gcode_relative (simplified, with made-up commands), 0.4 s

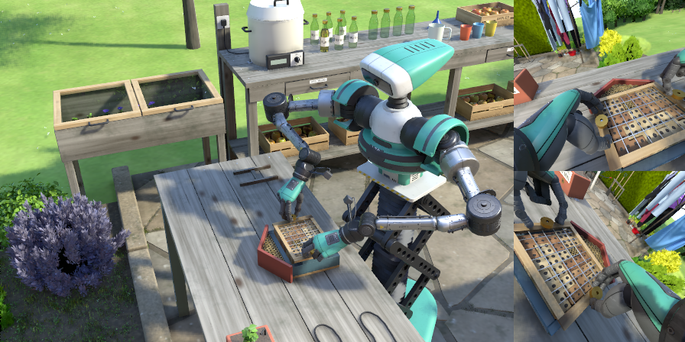R 424 -90 100, 0 0 -100, 99 13 0, 19, tips 16 29 125, 24 63 125, 7 64 126, -10 42 56, -22 42 51. L 481 106 97, -7 -50 -86, -95 29 -9, 52, tips 16 -14 124, 24 -80 126, 7 -80 125, -10 -40 66, -21 -39 59. Base. Camera 1414 1174 1263, -48 -71 -52, -82 57 -4

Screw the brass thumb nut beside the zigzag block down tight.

T1 G91 G1 X-0.6 Y-0.1 Z1.2 A0.0 B-0.3 C-37.7 S4.3
T2 G91 G1 X0.0 Y0.0 Z0.0 A0.0 B0.0 C0.0 S54.6
